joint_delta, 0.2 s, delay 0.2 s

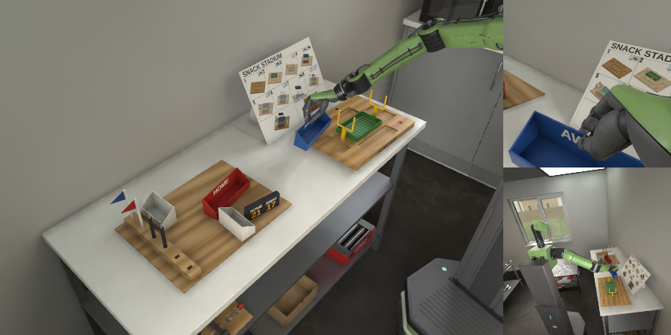R joints -28 67 72 -14 115, 400 -662 984, 45 3 -89, 50 -84 23, 0, tips 16 41 123, 21 53 126, 4 51 124, -13 49 121. Torso joints 877. Base. Camera 1324 353 1917, -42 -63 -65, -83 55 0

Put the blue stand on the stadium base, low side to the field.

R505497497501495500t502537479i497473485m501493496r501494497 B450504396
